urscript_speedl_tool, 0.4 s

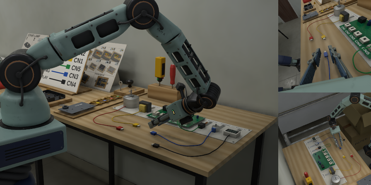R 74 442 1162, -55 57 61, 74 -1 67, 32. Base. Camera 496, 0 27 96, 100 -1 0

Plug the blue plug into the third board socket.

speedl(in_tool([-0.014, -0.003, 0.011, 0.00, 0.00, 0.00]), a=5)
rq_move(196)
set_base([0.000, 0.000, 0.000])
